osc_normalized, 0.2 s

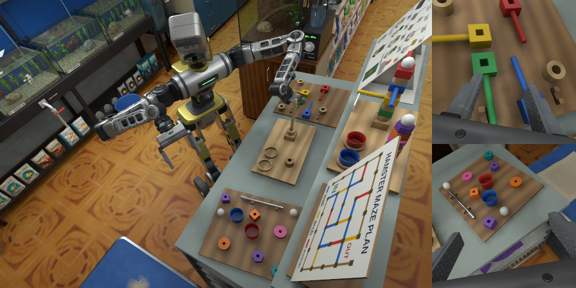R 434 -320 246, 77 0 -64, 0 -100 0, 110. L 366 361 85, 1 71 -70, 100 1 2, 54. Base. Camera 1071 -462 1010, -60 27 -75, 55 82 -16

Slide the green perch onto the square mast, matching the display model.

[0.000, 0.000, 0.000, 0.000, 0.000, 0.000, -1.00, -0.043, 0.034, -0.024, -0.001, 0.011, 0.228, 0.02, 0.000, 0.000, 0.000]
